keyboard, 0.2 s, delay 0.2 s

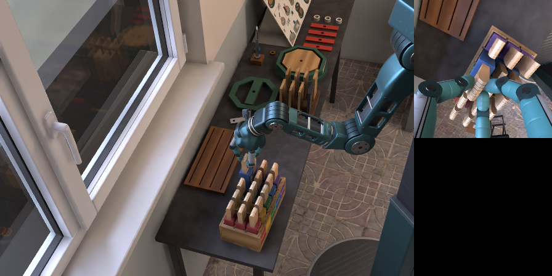R 14 1295 1094, -9 100 2, 91 9 -40, 13, tips 0 -22 153, 10 6 150, -10 6 150. Base. Camera 1527, -7 73 68, 100 9 0

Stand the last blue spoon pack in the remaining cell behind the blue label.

> d1 f13 x13
